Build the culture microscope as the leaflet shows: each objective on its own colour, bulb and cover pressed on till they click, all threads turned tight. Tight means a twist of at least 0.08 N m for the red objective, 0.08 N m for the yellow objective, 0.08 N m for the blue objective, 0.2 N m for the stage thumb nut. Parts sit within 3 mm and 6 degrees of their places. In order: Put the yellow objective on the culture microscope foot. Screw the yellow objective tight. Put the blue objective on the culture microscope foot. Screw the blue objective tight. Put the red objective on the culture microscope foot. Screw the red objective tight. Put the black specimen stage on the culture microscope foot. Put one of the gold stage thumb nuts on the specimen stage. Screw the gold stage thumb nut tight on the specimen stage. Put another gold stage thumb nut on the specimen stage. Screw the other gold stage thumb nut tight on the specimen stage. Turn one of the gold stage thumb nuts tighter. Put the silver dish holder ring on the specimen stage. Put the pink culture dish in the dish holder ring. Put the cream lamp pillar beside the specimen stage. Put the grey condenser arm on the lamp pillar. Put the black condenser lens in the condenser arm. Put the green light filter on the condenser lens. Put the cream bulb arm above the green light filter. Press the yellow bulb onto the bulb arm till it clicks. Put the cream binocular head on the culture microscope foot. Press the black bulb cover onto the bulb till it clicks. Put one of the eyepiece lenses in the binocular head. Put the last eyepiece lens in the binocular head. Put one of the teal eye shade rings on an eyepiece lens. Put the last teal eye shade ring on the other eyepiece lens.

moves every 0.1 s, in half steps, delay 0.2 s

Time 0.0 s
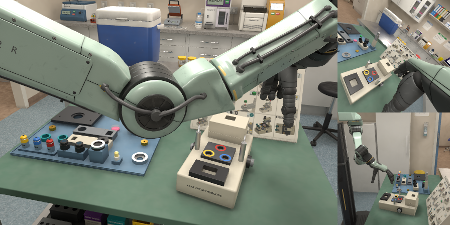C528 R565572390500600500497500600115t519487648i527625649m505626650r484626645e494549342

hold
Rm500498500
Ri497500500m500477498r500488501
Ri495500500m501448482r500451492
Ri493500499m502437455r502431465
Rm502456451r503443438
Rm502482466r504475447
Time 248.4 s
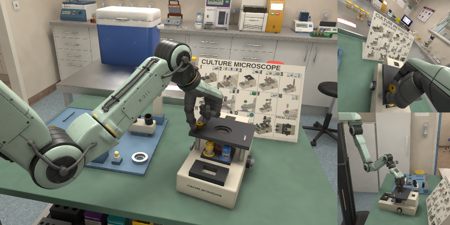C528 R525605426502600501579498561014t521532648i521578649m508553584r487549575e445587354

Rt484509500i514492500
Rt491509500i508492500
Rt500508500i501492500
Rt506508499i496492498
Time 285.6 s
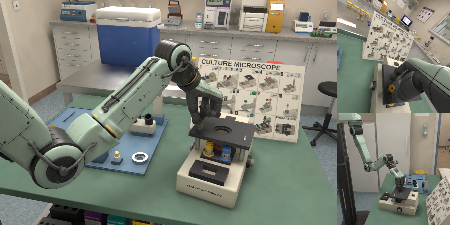C528 R525605426502600501579498561000t505543649i534569650m508554584r486551575e445587354

Rt515508498i494492497
Rt516509498i495491497
hold
Rt508497501i496502500
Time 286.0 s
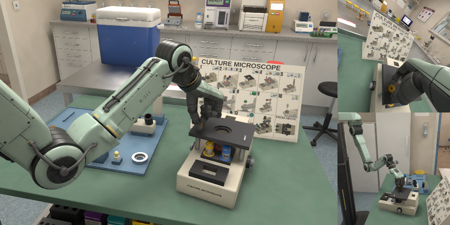C528 R526605426502600501579498561004t507540648i526572650m508554584r486551575e445587354

Rt507495500i498505499
Rt506495500i499505500
Rt499498500i504503500
Rt491501500i510499500
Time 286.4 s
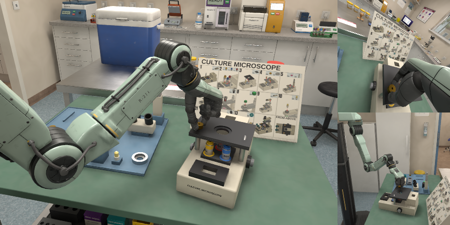C528 R525605426502600501579498561012t516534649i521577650m508554585r486551575e445587354

Rt485506500i514495500
Rt486509500i513492500
Rt493509500i506492500
Rt503510499i498490498
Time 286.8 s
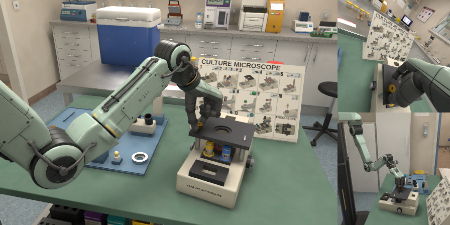C528 R525605426502600501579498561013t509534649i532577650m508554584r486551575e445587354

Rt509512499i493488497
Rt510511499i493489497
Rt511506500i495492498
Rt512506499i496492497
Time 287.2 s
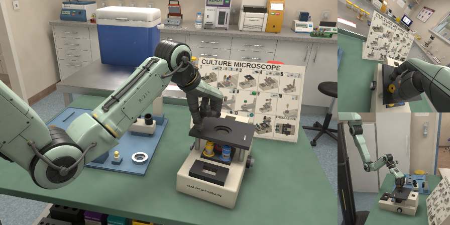C528 R525605426502600501580498561000t503544649i536568650m508554584r486551575e445587354

Rt513506498i495492496
Rt514507498i494493496
Rt514507498i493492496
Rt515508498i494492496
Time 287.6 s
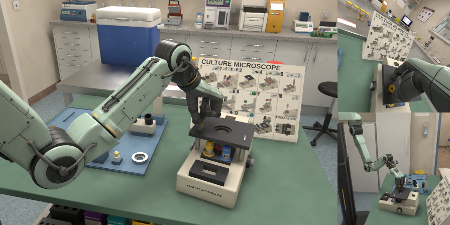C528 R526605426502600501579498561000t505542648i533570650m508554584r486551575e445587354

Rt516508498i495491497
Ri496490497
Rt513511497i497490497
Rt507496500i497503499
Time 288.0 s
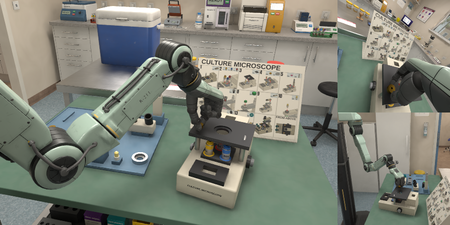C528 R526605426501600501579498561006t510539648i525573650m508554584r486551575e445587354

Rt507494500i499506499
Rt503495501i501505500
Rt494499500i507502500
Rt487504500i513496500
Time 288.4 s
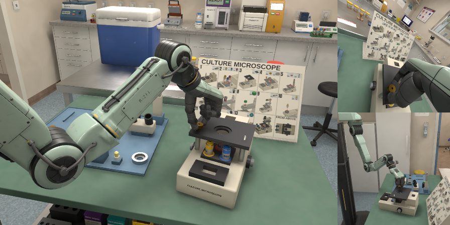C528 R526605426501600501579498561013t517533649i521577650m508554585r486551575e445587354

Rt485509500i514492500
Rt490509500i509491500
Rt499510499i502491499
Rt507511499i495489498
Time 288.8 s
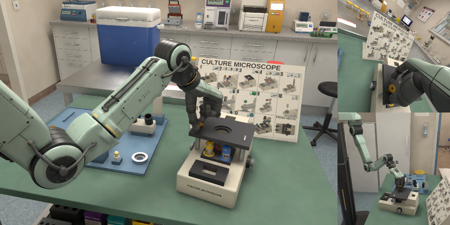C528 R525605426502600501579498561010t505535649i534575650m508554585r486551575e445587354

Rt510512499i493488497
Rt511507500i494492497
hold
Rt512507499i495493497
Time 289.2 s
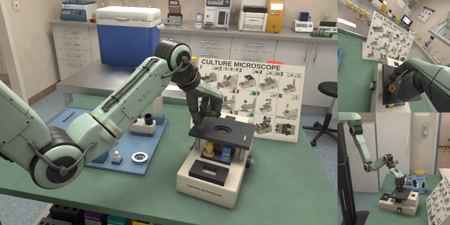C528 R525605426502600501579498561000t504544649i535568650m508554585r486551575e445587354

Rt513507499i494493497
Rt515507498i494492496
Rt515507498i494492496
Rt515508497i494491496
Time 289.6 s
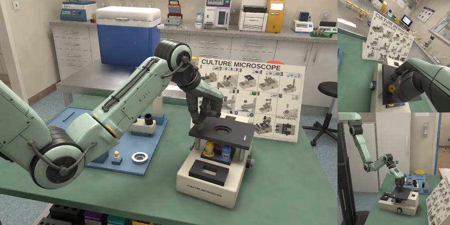C528 R526605426502600501579498561001t505542649i532570650m508554585r486551575e445587354

Rt516509498i495491497
Rt516509498i497490497
Rt509497501i497503500
Rt507494500i498505500
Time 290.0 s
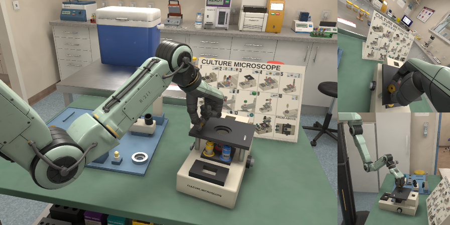C528 R526605426501600501579498561006t510538648i524573650m508554585r486551575e445587354

Rt504495500i499505500
Rt497498500i505502500
Rt489502500i511498500
Rt485507500i514494500
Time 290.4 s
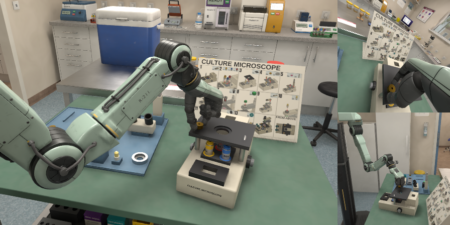C528 R525605426502600501579498561015t518533649i521579650m508554585r486551575e445587354

Rt487509500i512492500
Rt495509500i505492499
Rt504511499i497490498
Rt510512499i493488497
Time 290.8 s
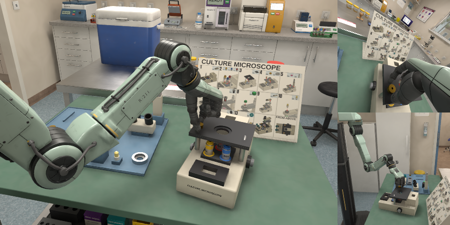C528 R525605426502600501579498561008t503537649i537574650m508554585r486551575e445587354

Rt511507500i494491498
Rt511506500
Rt512506499i495492497
Rt513507498i495492496
